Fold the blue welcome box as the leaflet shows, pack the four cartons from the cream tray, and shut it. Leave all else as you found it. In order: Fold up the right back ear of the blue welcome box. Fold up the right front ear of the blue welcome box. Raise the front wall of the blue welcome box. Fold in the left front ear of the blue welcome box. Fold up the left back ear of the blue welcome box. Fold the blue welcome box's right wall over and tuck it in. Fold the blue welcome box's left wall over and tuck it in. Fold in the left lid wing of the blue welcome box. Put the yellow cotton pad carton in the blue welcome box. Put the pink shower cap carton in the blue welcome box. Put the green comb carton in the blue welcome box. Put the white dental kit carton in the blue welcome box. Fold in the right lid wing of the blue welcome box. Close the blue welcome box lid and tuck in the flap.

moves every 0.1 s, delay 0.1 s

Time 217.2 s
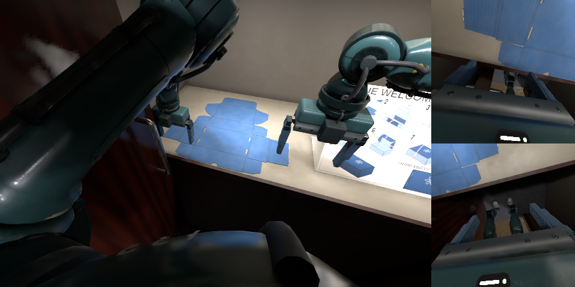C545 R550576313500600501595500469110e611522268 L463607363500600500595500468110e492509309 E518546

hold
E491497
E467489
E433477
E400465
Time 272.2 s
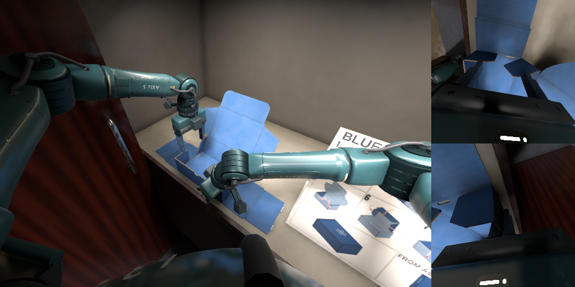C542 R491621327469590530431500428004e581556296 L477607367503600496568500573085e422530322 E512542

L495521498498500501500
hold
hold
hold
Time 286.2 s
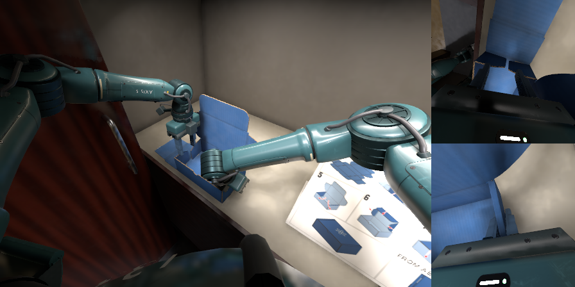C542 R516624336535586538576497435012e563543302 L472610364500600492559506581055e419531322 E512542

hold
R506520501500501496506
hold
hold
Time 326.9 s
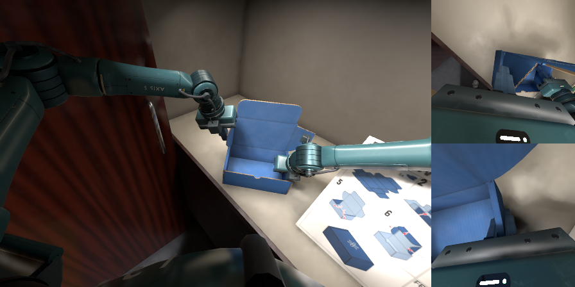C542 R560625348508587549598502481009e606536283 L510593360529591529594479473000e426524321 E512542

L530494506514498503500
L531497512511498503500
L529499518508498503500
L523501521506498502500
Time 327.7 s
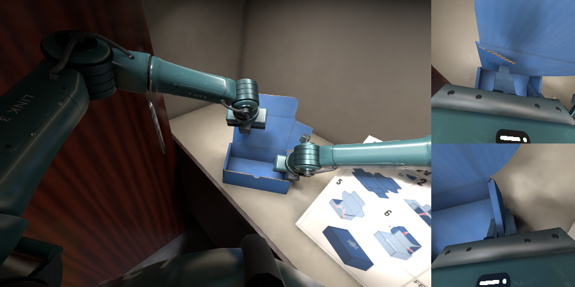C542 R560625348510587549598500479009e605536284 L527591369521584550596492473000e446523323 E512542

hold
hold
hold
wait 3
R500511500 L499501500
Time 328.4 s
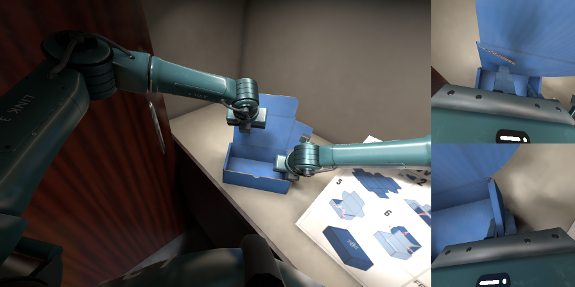C542 R561625348511587549598500478009e605536284 L527591369521584550596492473000e446523323 E512542

L491501488498500499500
L482500476496501498500
L473501475492502498500
L468502480490503497500e461496495
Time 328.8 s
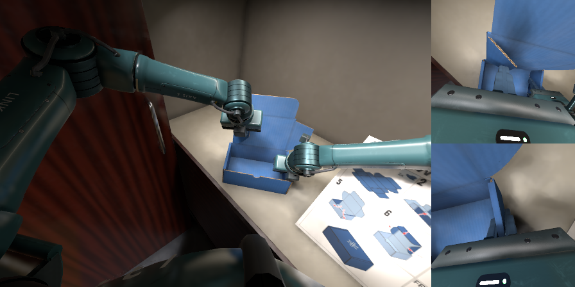C542 R561625349511587549598500478009e605536284 L520591361524586545595488472000e436522323 E512542

L475502475492502498500
L485502469
L495502477
hold
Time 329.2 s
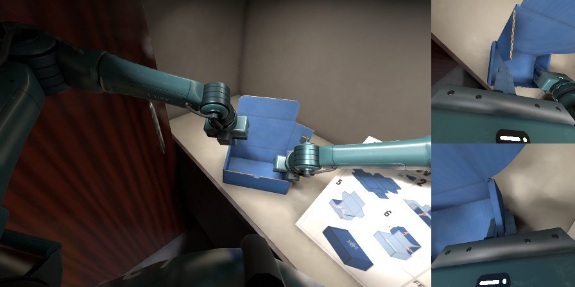C542 R560626349511587549598500479009e605536284 L512591350526588539595485471000e427520321 E512542

hold
L500501501
hold
hold
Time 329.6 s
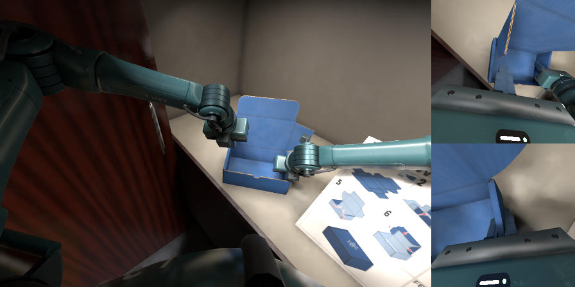C542 R560626348511587549598500479009e605536284 L512591350526588539595485471000e427520321 E512542

L482505502500502496500
L464510504501504492500
L456515511501503492500
L461518519500502494500
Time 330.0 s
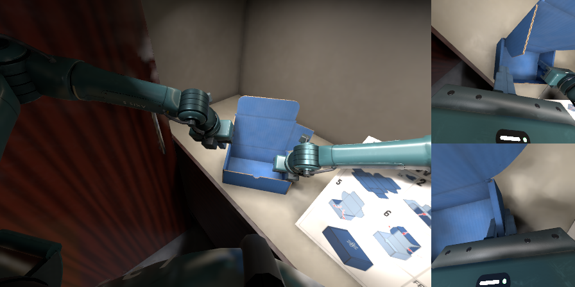C542 R561626348511587549598500479009e605536284 L501595352535585539592477468000e412525317 E512542

L463520525499501496500
L466519524499500497500e477510488
L478512516
L492504507
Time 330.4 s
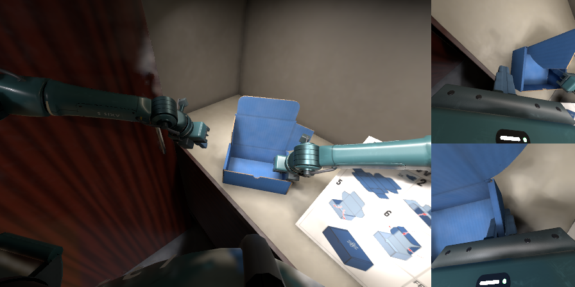C542 R561626348511587549598500479009e605536283 L487601360539584538590473467000e401529312 E512542

L500501502
hold
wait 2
R500507500
R500503500
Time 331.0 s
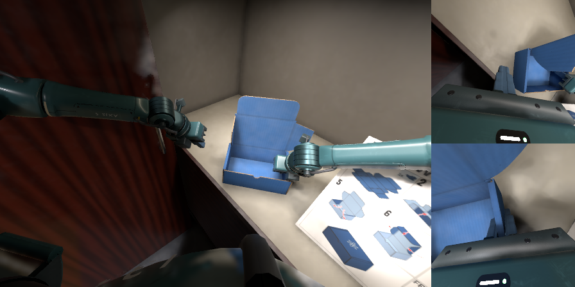C542 R560626348510587549598500479009e605536283 L487601361539584538591473467000e401529312 E512542

R497502502
R492502504502500499500
R487503506
R484503508
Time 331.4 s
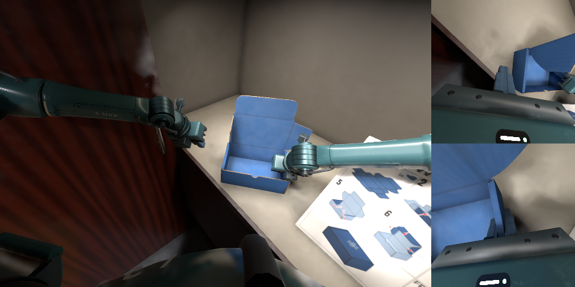C542 R557625349510586550598500479009e603537285 L487601360539584538591473467000e401529311 E512542

R483503508501500500500
R483503508
R486503507
R489503506502500499500
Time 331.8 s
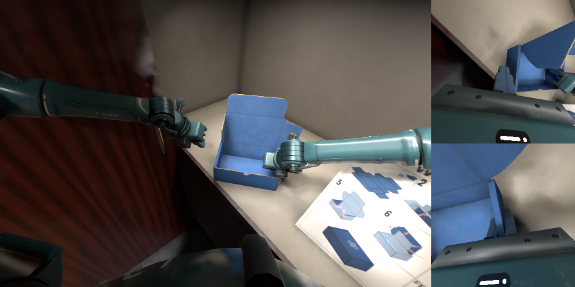C542 R551626352510586549598500480009e598538288 L487601360539584538591473467000e401529311 E512542

hold
R498503501
hold
hold
R498501499501501500540
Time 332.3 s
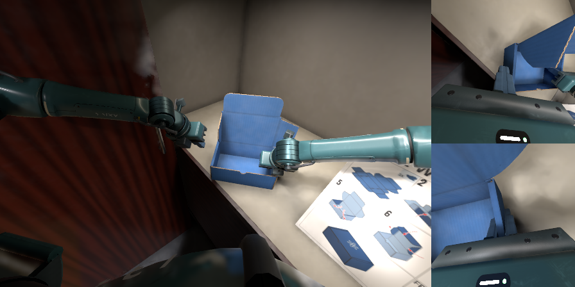C542 R550625353510586550598500481009e597538289 L487601360539584538591473467000e401529311 E512542

R497499498501501500540
R498494498501501499540
R499488497500501499540
R499478491498504501500e503484497
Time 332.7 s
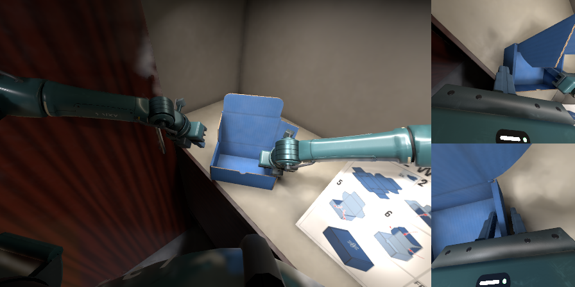C542 R549623352511586550598500480040e597536289 L487602360539584538591473467000e401529311 E512542

R500471483496508502500e506479494
R503466480494512503500e507476492
R507464480492514503500
R511467485491516502500
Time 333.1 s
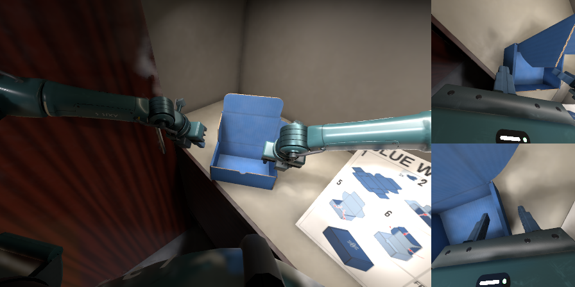C542 R551609345515590541594501465062e600527285 L487602360539584538591473467000e401529311 E512542

R513471489491517502500
R517476494491517501500
R520479498491517500500
R520483501491517500500
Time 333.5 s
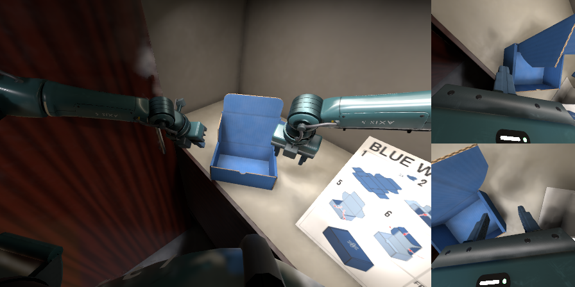C542 R558598342522594525582496443062e601521283 L487602360539584538591473467000e401529311 E512542

R522484503492517500500
R525486505492517499500
R528489507493517499500
R532493509493518500500
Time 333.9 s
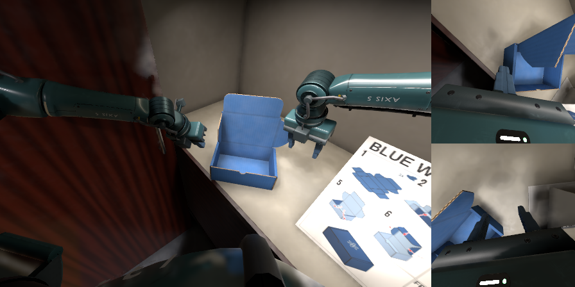C542 R568592344526596508565488425062e601520283 L487602360539584538591473467000e401529311 E512542

R537496511494518501500
R543502513495517502500
R547507514496516503500
R550511509498516504500
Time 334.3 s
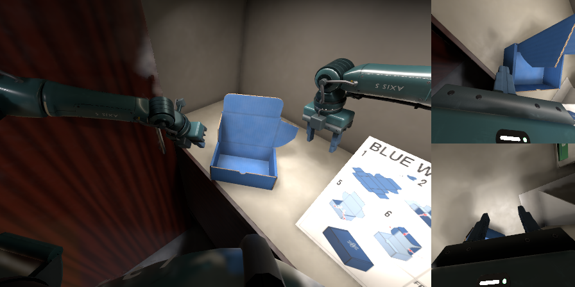C542 R586593349524597493544483412062e601525284 L487602360539584538591473467000e401529311 E512542

R550510502501516503500
R549508491502518502500e519504484
R546505480503518502500e525499478
R542502472504518501500
